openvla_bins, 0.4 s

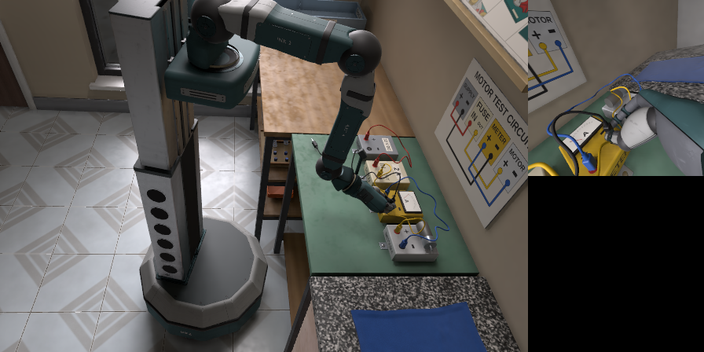R 385 82 1189, 71 17 69, 38 72 -58, 0, tips 15 36 124, 17 57 125, 7 45 63. Base. Camera 1762, 8 -68 -73

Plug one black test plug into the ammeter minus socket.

128 124 123 128 128 128 0 128 128 128 128 128 128 128 128 128 128 128 128
